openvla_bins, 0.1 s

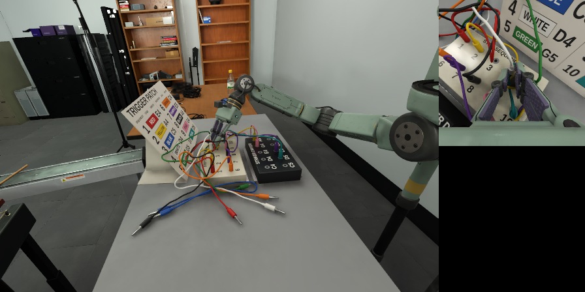R -20 -17 791, -47 89 -1, -65 -34 68, 13. Base. Camera 447, -6 -87 -49

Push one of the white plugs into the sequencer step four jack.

128 127 128 128 128 128 59 128 128 128
